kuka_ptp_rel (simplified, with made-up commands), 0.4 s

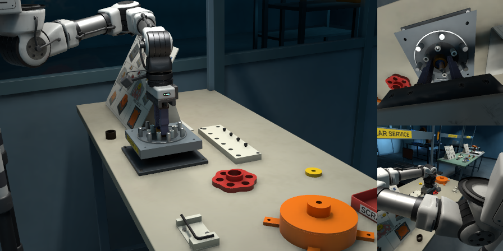R joints -29 98 92 129 -95 -83 82, 544 -217 86, 0 0 -100, 3 100 0, 36. Torso joints 670. Base. Camera 176 -1305 490, 36 87 -33, 92 -39 -3

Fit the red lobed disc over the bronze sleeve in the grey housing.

PTP_REL {A1 0.88, A2 1.90, A3 -5.17, A4 -1.99, A5 -4.80, A6 -3.09, A7 1.20}
GRIP(55.6)
